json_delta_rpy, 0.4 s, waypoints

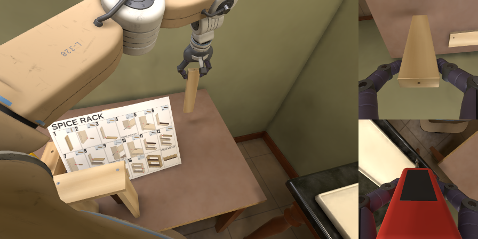R 335 -261 444, 0 0 -100, 0 100 0, 34, tips 0 -27 145, 0 24 146. L 591 283 323, 27 23 -94, -65 76 0, 40, tips 0 30 146, 0 -26 146. Base. Camera 86 40 696, 57 35 -74, 52 -86 0

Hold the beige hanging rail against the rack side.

{"right": {"position": {"x": -0.7, "y": 0.4, "z": 44.8}, "rotation": {"roll": -0.2, "pitch": 0.1, "yaw": 0.1}, "grip": 0.15, "thumb": {"thumb_x": 0.0, "thumb_y": 39.2, "thumb_z": -19.1}, "index": {"index_x": 0.0, "index_y": -51.9, "index_z": -38.0}}, "left": {"position": {"x": 0.1, "y": -0.3, "z": 43.3}, "grip": 0.20, "thumb": {"thumb_x": 0.0, "thumb_y": -8.1, "thumb_z": -1.7}, "index": {"index_x": 0.0, "index_y": 11.6, "index_z": -3.2}}, "base": {"forward": 0.1, "left": -0.1, "turn_left": 0.0}}
